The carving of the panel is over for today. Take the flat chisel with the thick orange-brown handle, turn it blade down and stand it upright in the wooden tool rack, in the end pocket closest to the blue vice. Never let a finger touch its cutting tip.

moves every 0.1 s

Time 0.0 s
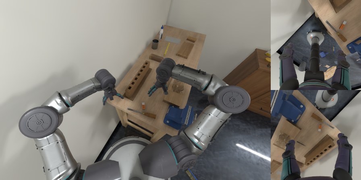C556 R529615326500600500404500471083t500450596i508549597m492549597e574574293 L470620317500600500596500528083t500550596i508451597m492451597e432575277

hold
R500504499500498500500t500504500i500496500m500496500
R500511498500496500500t500507500i500493500m500493500
R501524497501492501500t500510500i500490500m500490500
R502537496502486502500t500511500i500489500m500489500
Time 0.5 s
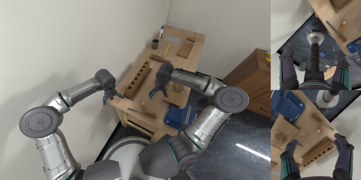C556 R530623325499600501407500463071t500458596i508541597m492541597e575576293 L471620317500600500596500529083t500550596i508451597m492451597e432576277

R502549495502481502500t500509500i500489500m500489500
R501558495503477503500t500507500i500496500m500496500
R501563495503474503500t500506500i500496500m500496500e508528511
R501563495503472503500t500501500i500499500m500499500e505528512
R500562496503472503500t500507501i500490500m500490500e500526513
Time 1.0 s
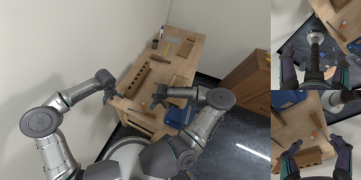C556 R530654323493600504433498426055t500467597i508533597m492533597e579589298 L471620317500600500596500529083t500550596i508451597m492451597e432576277

R499561496504471503500t500496500i500499500m500499500
R499555497503474503500t500500499i500499499m500499499
R499545498503479503500t500503499i500497499m500497499
R499533499502486502500t500519497i500486498m500486498
R499520500501492501500t500501500i500501500m500501500
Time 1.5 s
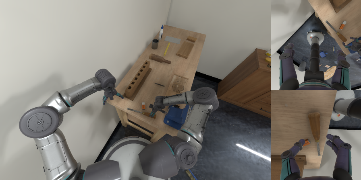C556 R529677322487599505464500407044t500472596i508527596m492527596e575599305 L470620317500600500596500529083t500550596i508451597m492451597e432575277

R499509500
R500503500
R500500500500500500500
hold
R500499500i500499500m500499500
R500502500t500503500i500497500m500497500
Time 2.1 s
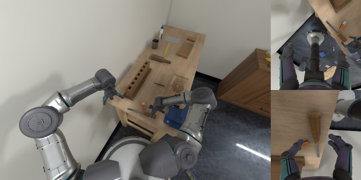C556 R529680322486599505467500406050t500469596i508530597m492530597e574600306 L470620317500600500596500529083t500550596i508451597m492451597e432575277

R499507501t500506500i500495500m500495500
R498514502t500517497i500487499m500487499
R496521502t500501500i500499500m500499500
R496524501e488515509
R496523501t500495501i500502501m500502501e490518507
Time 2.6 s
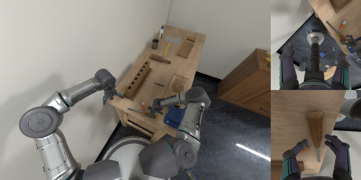C556 R528687323486599505467500406034t500478596i508523597m492523597e570604310 L470620317500600500596500529083t500550596i508451597m492451597e432575277

R497517501t500505500i500495500m500495500
R498510501t500505500i500495500m500495500
R499505500t500505500i500495500m500495500
Rt500505500i500495500m500495500
Rt500505500i500495500m500495500
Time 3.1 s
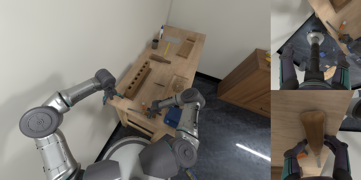C556 R527693323486599505467500406031t500478596i508521597m492521597e567609311 L470620317500600500596500529083t500550596i508451597m492451597e432575277

Rt500501500i500499500m500499500
Rt500516494i500488496m500488496
Rt500529484i500477490m500477490
Rt500536475i500470485m500470485
Rt500534477i500471486m500471486
hold
Ri500470485m500470485
hold
R501497500
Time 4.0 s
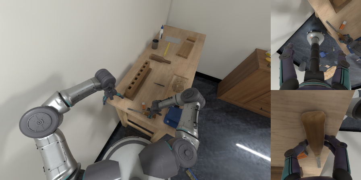C556 R527693323486599505467500406026t500482595i508519596m492519596e567608311 L470620317500600500596500529083t500550596i508451597m492451597e432575277

R502492499
R503483499499502500500
R504472499497504501500
R504461501494508504500
R503452503490513506500e524482481
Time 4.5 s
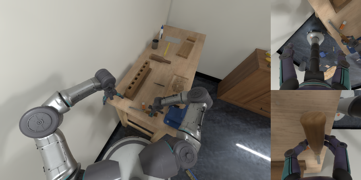C556 R529682323484599501461495408026t500482595i508519596m492519596e573601307 L470620317500600500596500529083t500550596i508451597m492451597e432575277

R500449506486518509500e524488480
R497449508482522511500e518493484
R494452511479525513500
R492457513478526514500
R490461514478527514500
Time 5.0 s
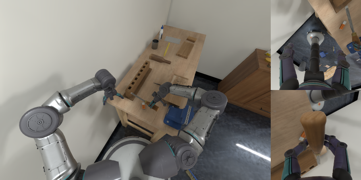C556 R527659327464592483436462433026t500482595i508519596m492519596e581598300 L470620317500600500596500529083t500550596i508451597m492451597e432576277

R489465515478528513500
R488468515478528513500
R487470515478527514500
R487472516478527514500
R486474517478527513500
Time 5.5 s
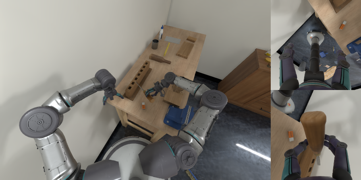C556 R520640336429567477432427498026t500482595i508519596m492519596e580597301 L470620317500600500596500529083t500550596i508451597m492451597e432576277

R486475517478528513500
R485477517478528513500
R484478517478527514500
R484479518479527514500
R484481518479527513500
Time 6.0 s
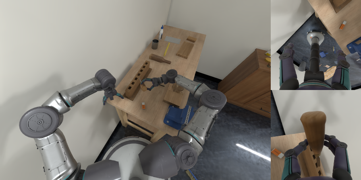C556 R511627346408540497465425556026t500482595i508519596m492519596e579598301 L470620317500600500596500529083t500550596i508451597m492451597e432576277

R483482518478527513500
R482484518478527513500
R482486518478528513500
R482488518478528513500
R482489518479527513500
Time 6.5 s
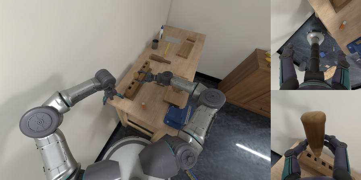C556 R503619356407524528513450585026t500482595i508519596m492519596e578597303 L470620317500600500596500529083t500550596i508451597m492451597e432576277

R481492519479527513500
R481496520480526512500
R482499520482523511500
R483502518485520509500
R487503514489515507500
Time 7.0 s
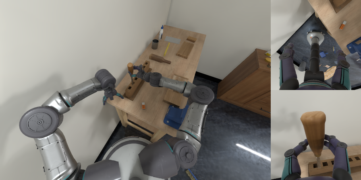C556 R493617367423521560559489580026t500482595i508519596m492519596e570600309 L470620317500600500596500529083t500550596i508451597m492451597e432576277

R491502509493509505500
R496501505496505502500
R499500502
hold
hold
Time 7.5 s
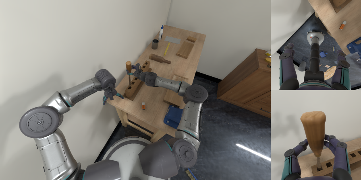C556 R490618371429523567569501572026t500482595i508519596m492519596e566602311 L470620317500600500596500529083t500550596i508451597m492451597e432576277

hold
hold
R499502500
R498505502
R497511503501499500500
R497517502
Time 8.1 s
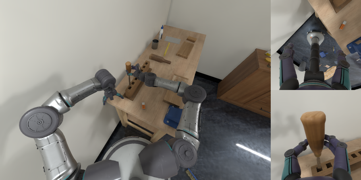C556 R490620371429523567569500573026t500482595i508519596m492519596e566604312 L470620317500600500596500529083t500550596i508451597m492451597e432576277

R498521501500500500500
R499523501
R498525501
R498527501499500499500
R498528502498500498500
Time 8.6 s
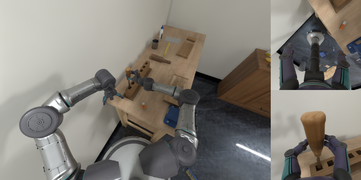C556 R488634372429524567569500573026t500482595i508519596m492519596e564614312 L470620317500600500596500529083t500550596i508451597m492451597e432576277

R497528502
R497526502499500498500
R497523502
R498516501499500499500
R499511500
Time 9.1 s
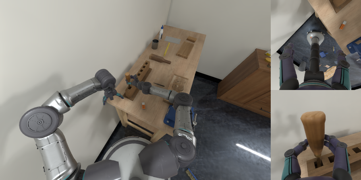C556 R487646373430527566568500573026t500482595i508519596m492519596e560622313 L470620317500600500596500529083t500550596i508451597m492451597e432576277

R500507500
hold
R500501500
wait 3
Rt500519492i500483494m500483494
Rt500499500i500499500m500499500
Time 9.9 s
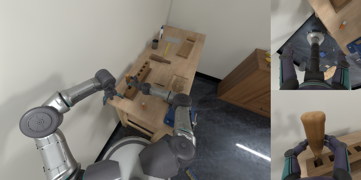C556 R487649374430527566568500573026t500482595i508519596m492519596e560623312 L470620317500600500596500529083t500550596i508451597m492451597e432576277

Ri500501500m500501500
hold
Rt500501500i500501500m500501500
Rt500500499i500501500m500501500
Rt500496500i500505500m500505500
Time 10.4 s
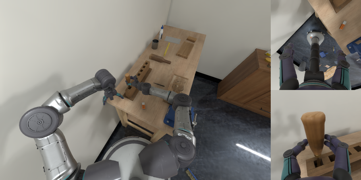C556 R487649374430527566568500573031t500479595i508522597m492522597e560623313 L470620317500600500596500529083t500550596i508451597m492451597e432576277

Rt500491500i500508500m500508500
Ri500506500m500506500
Rt500495501
hold
hold
R502499498t500497500i500503500m500503500
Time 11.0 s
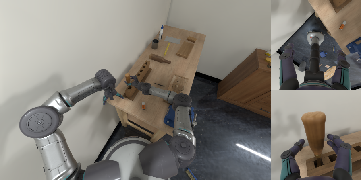C556 R487649374430527566568500573045t500471596i508528597m492528597e560623313 L470620317500600500596500529083t500550596i508451597m492451597e432576277

R505498495t500494500i500507500m500507500
R509496491t500490500i500510500m500510500
R515494486t500489500i500512500m500512500
R521491481t500490500i500510500m500510500
R526490476m500506500
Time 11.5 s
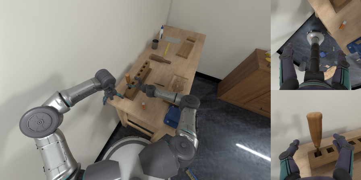C556 R493646368430527566568500573069t500460596i508540597m492540597e568622309 L471620317500600500596500529083t500550596i508451597m492451597e432576277

R526490475
R523491478t500499500
R518493483
R512495489
R506497494
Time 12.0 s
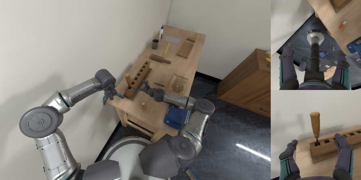C556 R504642357430527566568500573075t500456596i508543597m492542597e580618301 L470620317500600500596500529083t500550596i508451597m492451597e432576277

hold
hold
hold
hold
hold
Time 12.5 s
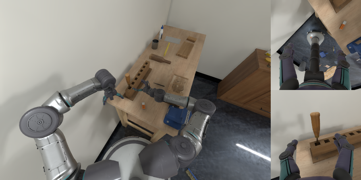C556 R504642357430527566568500573075t500456596i508543597m492542597e581618301 L470620317500600500596500529083t500550596i508451597m492451597e432576277

hold
hold
hold
hold
hold
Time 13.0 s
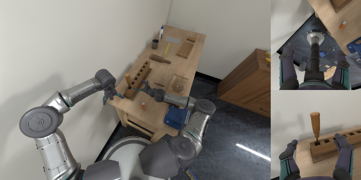C556 R504642357430527566568500573075t500456596i508543597m492542597e581618301 L470620317500600500596500529083t500550596i508451597m492451597e432576277

done
